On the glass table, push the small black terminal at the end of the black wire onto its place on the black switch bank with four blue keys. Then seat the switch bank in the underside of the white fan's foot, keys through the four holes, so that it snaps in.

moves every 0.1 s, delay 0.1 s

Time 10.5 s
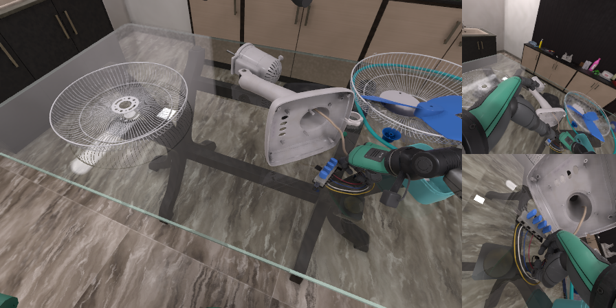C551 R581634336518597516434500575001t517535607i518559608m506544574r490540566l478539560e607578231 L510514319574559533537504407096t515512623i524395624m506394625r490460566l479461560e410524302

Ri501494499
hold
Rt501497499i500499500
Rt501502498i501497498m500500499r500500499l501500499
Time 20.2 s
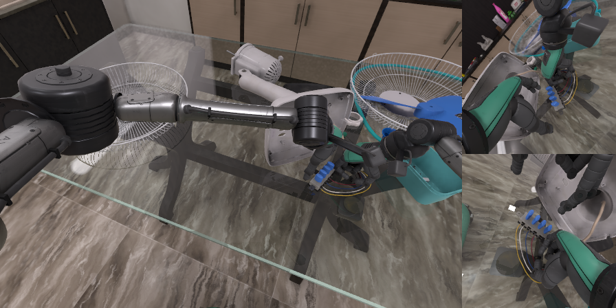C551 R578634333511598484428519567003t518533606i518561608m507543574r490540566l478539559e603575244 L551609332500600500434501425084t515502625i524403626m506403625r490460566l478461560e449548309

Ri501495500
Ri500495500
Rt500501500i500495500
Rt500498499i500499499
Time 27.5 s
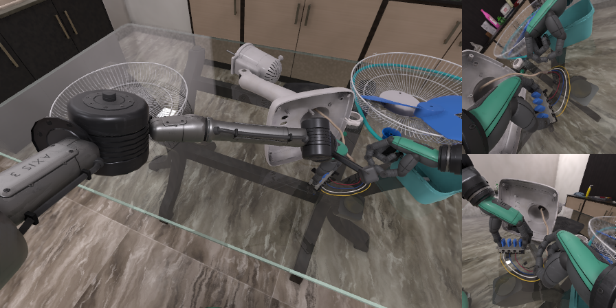C551 R585622335438579494461476589000t517538605i521553607m506545563r490543556l478542551e603579238 L560625335501600500427501432059t514489624i523417626m506414626r490459557l478459552e459555306

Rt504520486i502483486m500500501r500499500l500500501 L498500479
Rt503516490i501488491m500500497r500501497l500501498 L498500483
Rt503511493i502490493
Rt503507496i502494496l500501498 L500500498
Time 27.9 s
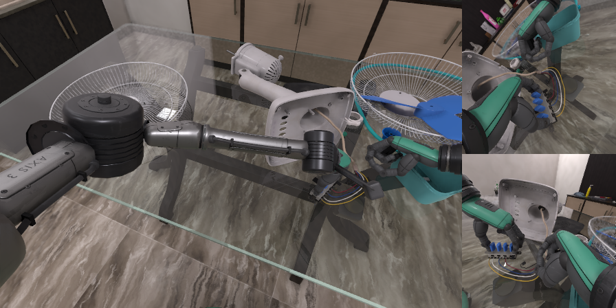C551 R585622335438579494461476589000t516541604i520550606m506544565r490542558l478541552e603579238 L559625327501600500427501432059t514489624i523417626m506414626r490458556l478458551e457556306

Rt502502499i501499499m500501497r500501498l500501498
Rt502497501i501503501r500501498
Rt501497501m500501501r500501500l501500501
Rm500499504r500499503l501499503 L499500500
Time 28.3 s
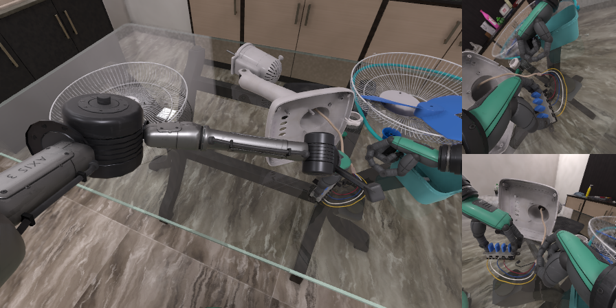C551 R585622335438579494461476589000t517540604i520552606m506545561r490543555l478542550e603579238 L559625326501600500427501432059t514489624i523417626m506414626r490458556l478458551e457556306

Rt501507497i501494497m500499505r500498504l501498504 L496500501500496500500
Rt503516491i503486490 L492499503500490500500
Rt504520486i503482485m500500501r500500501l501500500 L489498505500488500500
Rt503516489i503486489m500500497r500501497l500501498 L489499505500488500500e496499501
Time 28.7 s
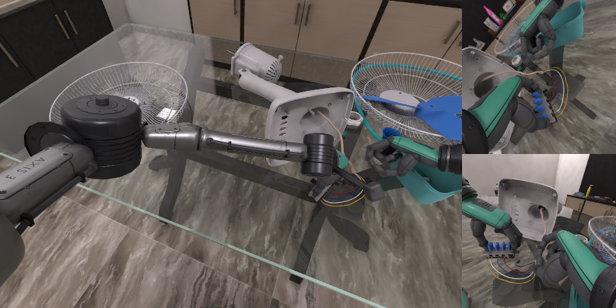C551 R585622335438579494461476589000t517541604i521551606m506544566r490542559l478540553e603579238 L557625327501600500432501427059t514489624i523417626m506414626r490458556l478458551e456557306

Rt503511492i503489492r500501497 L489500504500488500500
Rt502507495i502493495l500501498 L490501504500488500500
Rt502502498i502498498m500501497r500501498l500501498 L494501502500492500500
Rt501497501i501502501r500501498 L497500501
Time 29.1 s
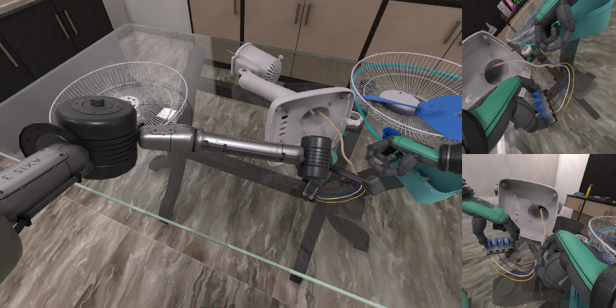C551 R585622335438579494461476589000t516541604i519551606m506544563r490543556l478541551e603579238 L552625329501600500446501416059t514489624i523417626m506414626r490458556l478458551e454557306

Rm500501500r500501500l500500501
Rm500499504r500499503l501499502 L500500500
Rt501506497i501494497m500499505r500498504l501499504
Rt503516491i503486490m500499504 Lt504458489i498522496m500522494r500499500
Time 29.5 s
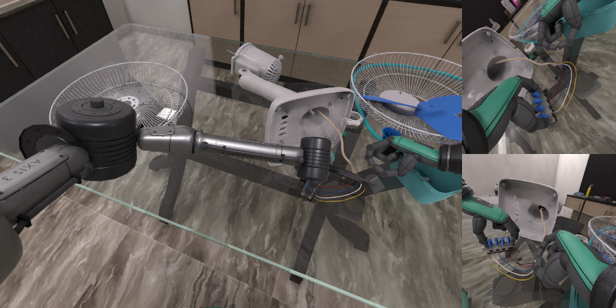C551 R585622335438579494461476589000t517538604i521553607m506545563r490543556l478542551e603579238 L552625329501600500448501415059t514489624i523417626m506414626r490458556l478458551e454558306

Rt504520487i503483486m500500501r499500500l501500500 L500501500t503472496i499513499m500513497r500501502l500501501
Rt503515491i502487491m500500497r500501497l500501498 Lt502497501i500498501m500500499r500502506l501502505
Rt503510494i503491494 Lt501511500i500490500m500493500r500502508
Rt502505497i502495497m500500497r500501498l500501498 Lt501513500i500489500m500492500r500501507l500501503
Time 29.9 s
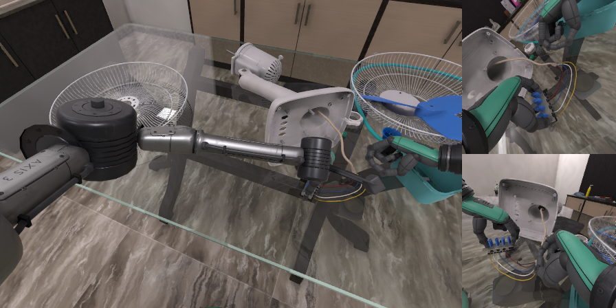C551 R585622335438579494461476589000t516541604i520551606m507544565r490542557l479541552e603579238 L552625329501600501448501415060t514489625i523415626m506412625r490459558l478459553e454558306

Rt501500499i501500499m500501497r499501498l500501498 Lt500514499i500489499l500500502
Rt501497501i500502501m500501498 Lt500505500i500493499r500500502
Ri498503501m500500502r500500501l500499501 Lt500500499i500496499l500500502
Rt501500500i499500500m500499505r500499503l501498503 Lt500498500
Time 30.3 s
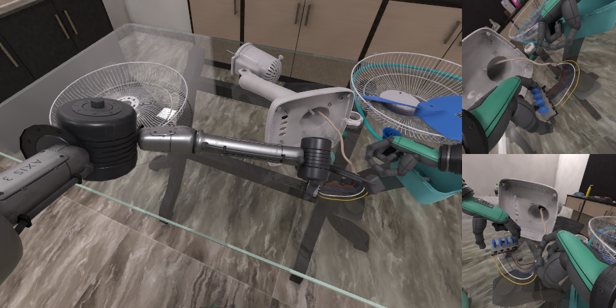C551 R585622335438579494461476589000t517540604i521552606m507545561r490543555l478543550e603579238 L552625329501600501448501415083t515502624i523404626m506405625r490460565l478460557e454558306

Rt501504498i501497498m500499505r500499502l500499501 L500498500i500502500
Rt500501500i500501500m500499505r500499502l500500501 L500489500i500503500m501500500l501500501
R500499500500500499500t500494501i499508501m500500506r500499506l501498506 L498480499i500503500
R498498499500501495500t500490503i498511502m500500506r500499505l501498504 L492475496m500501500
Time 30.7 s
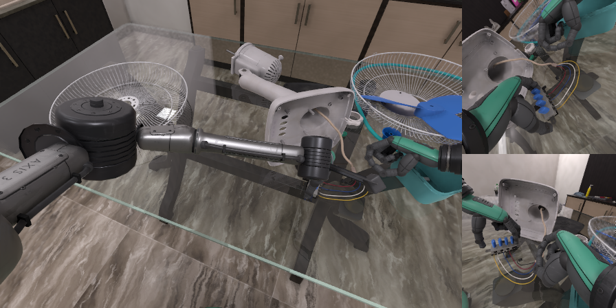C551 R585622335438579494461476589000t518540604i521552606m507544567r490542557l478541552e603579238 L552623329501600500448501415081t515501624i523404625m506404625r490460566l478460558e454557306

R496497498501501491500t500492501i498509501m500500505 L485475493l500501501
R495497497501501488500t500496501r500500502l500500502 L479478490e479488505
R495497497500502486500t500499500i499501500r500500502 L475482488e476489503
R495496497501502486500r500500502 L475485488499500501500e476492501
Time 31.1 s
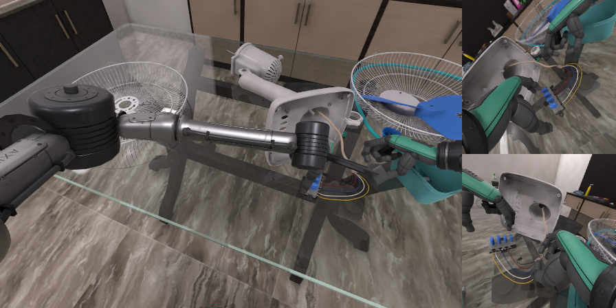C551 R584621334448585496460480589008t517531606i519563608m507543574r490541563l478539557e605579234 L546613327501600501448501415080t515501624i523406625m506405625r490460566l479461559e447553308

R495496498501502488500t500501500i500499500r500500502l501500502 L478487489e479493500
R495498498501501491500i500499500 L482490491
R497498499501501493500i500498500 L487493494
Rt500501500i500499500 L494496497
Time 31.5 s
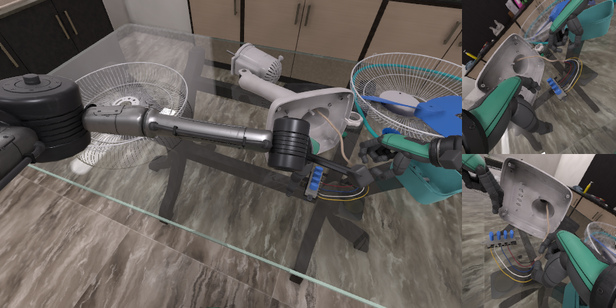C551 R582620333464593498459487590007t517531606i518563608m507543574r490541565l479539559e608577230 L536608322501600500448500415080t515501624i523406625m506405625r490460566l479461560e437550308

Rr500499501
hold
hold
R497500499500500495500 L491499500
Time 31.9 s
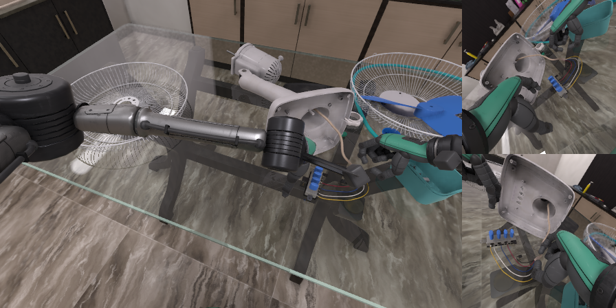C551 R582620333467594498460488591006t517532606i518562608m507543574r490540566l479539560e609576230 L535607321500600500448500415080t515501624i523406625m506405625r490460566l479461560e436550308

R494501499499501490500 L482497499
R491502499499502487500 L474496499
R490503499500503485500 L470496499
R490503499500503484500 L468496499e469492492
